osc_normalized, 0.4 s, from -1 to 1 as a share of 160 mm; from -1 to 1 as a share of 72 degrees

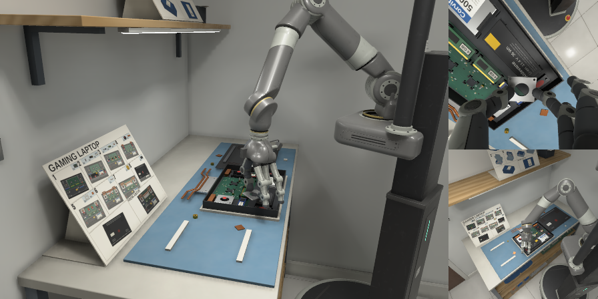R 278 433 86, 0 1 -100, -97 26 0, 35, tips 0 -30 176, 30 94 176, 0 28 178, -30 94 176. Base. Camera -390 1315 593, 64 -70 -32, -73 -68 2

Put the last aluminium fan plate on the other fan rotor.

[0.544, -0.408, -0.001, 0.002, -0.001, -0.255, 0.74, 0.000, 0.000, 0.000, 0.000, 0.000, 0.000, 0.000, 0.000, 0.000, 0.000, 0.000, 0.000, 0.000, 0.000, 0.000]
